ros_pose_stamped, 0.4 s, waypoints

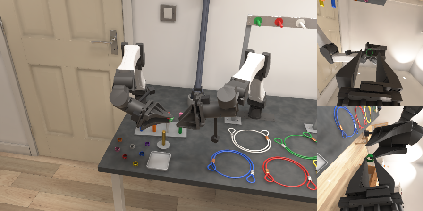R 505 -76 227, 16 93 -33, 1 33 94, 19. L 507 -33 216, -3 -98 -20, 100 -4 7, 44. Camera 1351 49 797, -84 -16 -52, -19 98 0
right_pose: {position: {x: 0.5047, y: -0.0756, z: 0.2268}, orientation: {x: 0.051, y: 0.814, z: 0.575, w: 0.062}}
right_gripper: {position: 0.0192}
left_pose: {position: {x: 0.5073, y: -0.0328, z: 0.2163}, orientation: {x: 0.575, y: 0.521, z: -0.436, w: 0.457}}
left_gripper: {position: 0.0440}

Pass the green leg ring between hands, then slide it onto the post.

right_gripper: {position: 0.0149}
left_pose: {position: {x: 0.5060, y: -0.0541, z: 0.2200}, orientation: {x: 0.575, y: 0.520, z: -0.436, w: 0.458}}
